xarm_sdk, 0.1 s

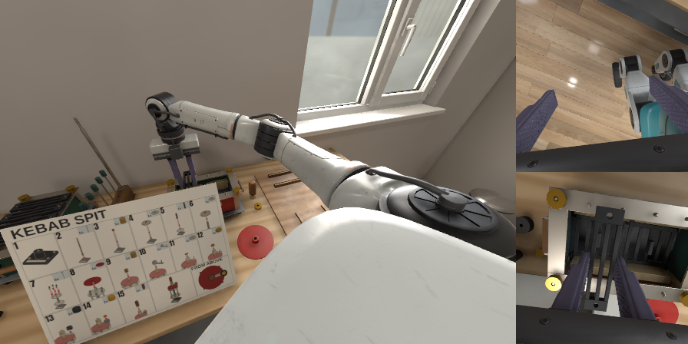R 597 -278 163, -1 0 -100, -54 -84 0, 33. L 248 279 365, 0 0 -100, 0 -100 0, 128. Base. Head -52 38. Camera 124 -68 561, 49 -62 -61, -79 -61 0
right.set_servo_cartesian([597.2, -277.9, 163.2, 179.9, 0.3, -32.9])
right.set_gripper_position(222)
left.set_servo_cartesian([248.1, 278.9, 364.6, -179.9, -0.1, 0.0])
left.set_gripper_position(850)
base.move(0.0, 0.0, 0.0)
head.move(-52.1, 37.7)

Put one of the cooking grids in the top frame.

right.set_servo_cartesian([616.9, -263.0, 156.3, 180.2, -0.3, -32.8])
right.set_gripper_position(156)
left.set_servo_cartesian([247.8, 279.0, 364.7, -180.0, -0.1, 0.0])
base.move(0.0, -0.1, 0.0)
